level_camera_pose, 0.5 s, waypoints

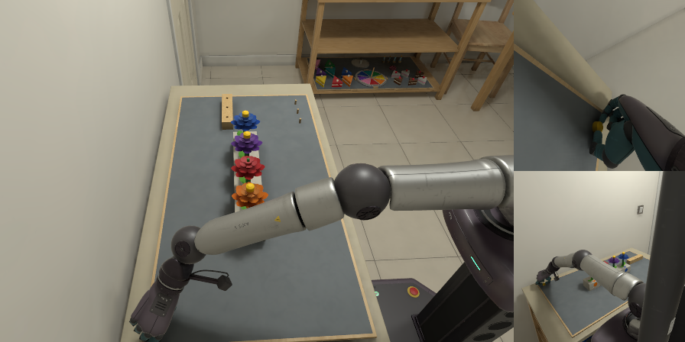R -216 809 289, -40 91 9, -22 -1 -97, 7, tips 18 31 106, 18 62 108, 7 44 69, -10 40 61, -21 40 55. Base. Camera 819, 1 72 70, 100 -2 0
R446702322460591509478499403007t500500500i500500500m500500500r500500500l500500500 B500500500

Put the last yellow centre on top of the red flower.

R446697323460591509477499403000t500505498i501493497m500500496r500501497l500501497
